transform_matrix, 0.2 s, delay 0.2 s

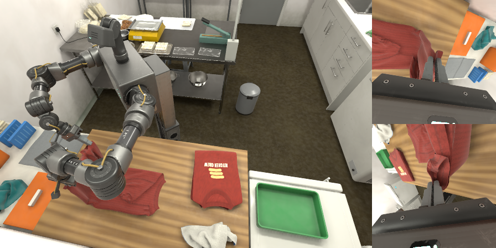R 383 138 285, -46 40 -79, 60 -52 -61, 2. L 519 312 286, 25 -21 -95, 72 -62 32, 7. Base. Camera 190 880 1143, -29 -53 -79, -86 51 -3
right matrix: 0.654 0.602 -0.459 0.383 0.757 -0.517 0.401 0.138 0.004 -0.609 -0.793 0.285; gripper: 0.002
left matrix: 0.649 0.720 0.247 0.519 0.761 -0.615 -0.208 0.312 0.002 0.322 -0.947 0.286; gripper: 0.007
base: 0.000 0.000 0.000

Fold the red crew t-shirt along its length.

right matrix: 0.654 0.585 -0.480 0.346 0.757 -0.506 0.415 0.170 -0.001 -0.635 -0.773 0.281; gripper: 0.004
left matrix: 0.652 0.698 0.296 0.481 0.758 -0.599 -0.259 0.344 -0.003 0.393 -0.919 0.282; gripper: 0.006
